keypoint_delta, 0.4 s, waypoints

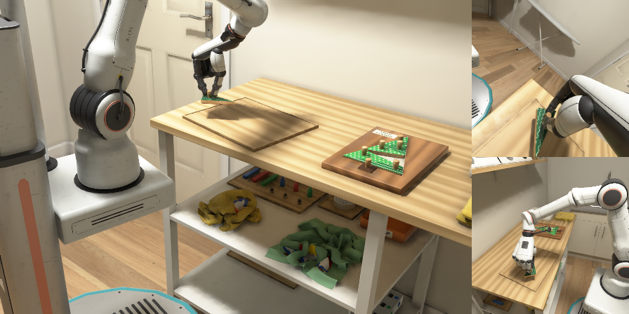R -76 542 1576, 1 100 -1, -85 1 53, 1, tips 21 50 176, 22 82 178, 9 63 91, -14 59 80, -31 59 73. Camera 639, 1 44 90, 100 -1 0

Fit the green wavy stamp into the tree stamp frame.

R502498498496500502504500498t501508498i501492498m500500499r499501499l501500500
